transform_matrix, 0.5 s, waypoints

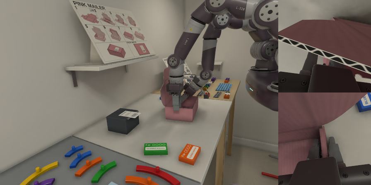R 479 -113 836, 66 -5 -75, -3 -100 3, 21. L 455 102 881, 0 -1 -100, -4 -100 1, 30. Base. Camera 300 878 1181, 40 -88 -27, -92 -39 -8
right matrix: 0.749 -0.031 0.661 0.479 0.000 -0.999 -0.046 -0.113 0.662 0.034 -0.749 0.836; gripper: 0.021
left matrix: 0.999 -0.042 0.002 0.455 -0.042 -0.999 -0.014 0.102 0.002 0.014 -1.000 0.881; gripper: 0.030
base: 0.000 0.000 0.000

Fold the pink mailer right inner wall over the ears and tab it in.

right matrix: 0.751 -0.039 0.660 0.479 -0.002 -0.998 -0.058 -0.113 0.661 0.042 -0.749 0.836; gripper: 0.012
left matrix: 0.999 -0.035 0.000 0.455 -0.035 -0.999 -0.001 0.103 0.000 0.001 -1.000 0.870
